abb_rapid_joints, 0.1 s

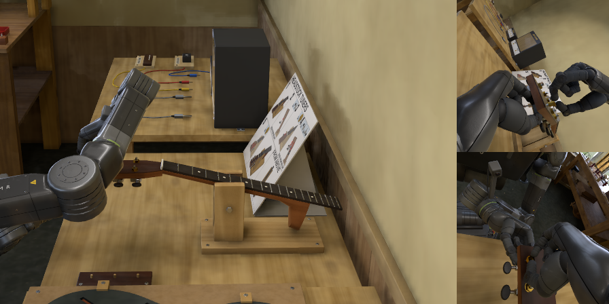R joints 107 12 -72 70 128 -101 -70, 454 16 204, 0 0 -100, -77 64 0, 1, tips 17 34 107, 18 56 108, 6 45 63, -10 43 56, -22 42 51. L joints 35 2 -69 120 -81 -98 152, 446 16 173, 94 -22 27, -24 -97 1, 5, tips 14 -32 124, 16 -59 125, 7 -45 63, -10 -43 56, -22 -42 51. Torso joints 176. Base. Camera 295 -1468 865, 28 88 -39, 96 -30 2
T_ROB_R: MoveAbsJ [107.4,11.9,-72.1,70.2,127.5,-101.3,-70.3], vmax, fine, tool0;
T_ROB_R: g_MoveTo 1.5;
T_ROB_R: Set_thumb [17.4,33.9,106.6];
T_ROB_R: Set_index [18.4,56.3,108.2];
T_ROB_R: Set_middle [6.4,44.6,62.8];
T_ROB_R: Set_ring [-10.5,42.7,55.9];
T_ROB_R: Set_little [-22.0,42.0,50.6];
T_ROB_L: MoveAbsJ [35.1,1.9,-69.0,120.3,-81.4,-98.4,152.5], vmax, fine, tool0;
T_ROB_L: g_MoveTo 5.2;
T_ROB_L: Set_thumb [14.1,-32.0,123.7];
T_ROB_L: Set_index [15.6,-59.3,125.5];
T_ROB_L: Set_middle [6.8,-45.2,63.0];
T_ROB_L: Set_ring [-10.4,-42.8,56.1];
T_ROB_L: Set_little [-22.0,-42.1,50.6];
Set_torso [176.2];
Set_base [0.0,0.0,0.0];

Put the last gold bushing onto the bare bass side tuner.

T_ROB_R: MoveAbsJ [106.7,12.1,-72.2,71.0,127.1,-100.7,-70.4], vmax, fine, tool0;
T_ROB_R: g_MoveTo 0.0;
T_ROB_R: Set_thumb [18.0,41.0,103.2];
T_ROB_R: Set_index [19.8,48.4,103.4];
T_ROB_R: Set_middle [6.3,44.6,62.7];
T_ROB_R: Set_ring [-10.7,43.0,55.6];
T_ROB_R: Set_little [-21.5,42.0,50.6];
T_ROB_L: MoveAbsJ [35.2,1.9,-68.9,120.5,-81.6,-98.4,152.3], vmax, fine, tool0;
T_ROB_L: g_MoveTo 0.0;
T_ROB_L: Set_thumb [19.9,-50.1,117.7];
T_ROB_L: Set_index [18.6,-41.3,118.5];
T_ROB_L: Set_ring [-10.6,-43.0,56.1];
T_ROB_L: Set_little [-21.6,-42.1,50.5];
Set_base [-0.1,0.0,0.0];
